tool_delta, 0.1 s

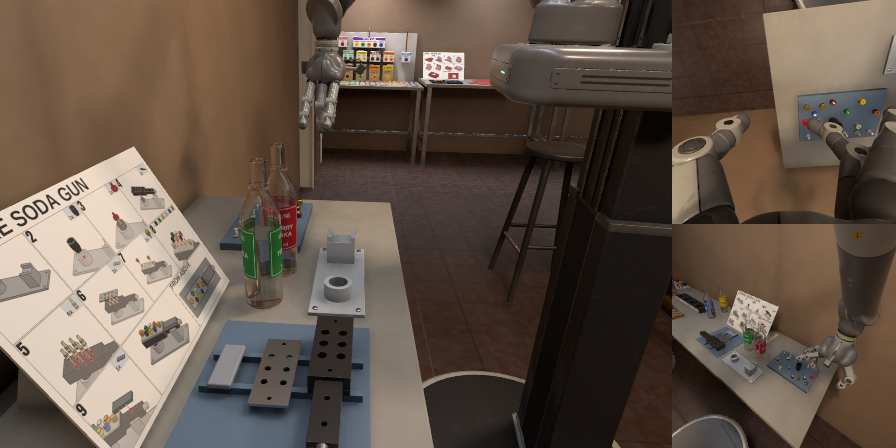R -23 213 1223, 0 100 0, -20 0 -98, 78, tips 0 -59 176, 30 124 157, 0 42 178, -30 124 157. Base. Camera 451, 1 39 92, 100 -2 0

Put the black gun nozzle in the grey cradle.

R470540513500500501486t500510500i500500500m500495500r500500500 B500500500
